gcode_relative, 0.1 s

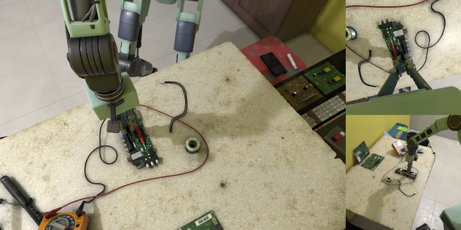R 578 95 54, 0 -1 -100, 67 -75 0, 9. Camera 798 299 619, -45 -14 -88, -28 96 -1

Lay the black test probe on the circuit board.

G91 G1 X0.1 Y-0.3 Z-3.8 A0.0 B0.0 C0.0 S0.0
